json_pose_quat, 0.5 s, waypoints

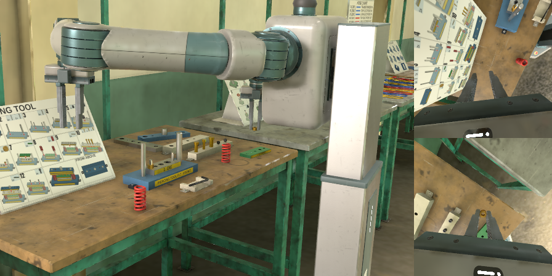R 397 -549 81, 1 0 -100, -96 -29 -1, 20. L 613 322 230, 0 1 -100, -96 -28 0, 37. Base. Camera -402 1490 579, 43 -87 -24, -89 -45 3
{"right": {"position": [0.397, -0.549, 0.081], "rotation": [0.002, -0.802, 0.597, -0.002], "gripper": 0.020}, "left": {"position": [0.613, 0.322, 0.230], "rotation": [0.003, -0.801, 0.598, 0.001], "gripper": 0.037}, "base": [0.000, 0.000, 0.000]}

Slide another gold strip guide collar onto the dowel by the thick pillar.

{"right": {"position": [0.437, -0.349, 0.142], "rotation": [0.001, -0.803, 0.596, 0.000], "gripper": 0.000}, "left": {"position": [0.614, 0.322, 0.230], "rotation": [0.002, -0.801, 0.598, 0.002]}}
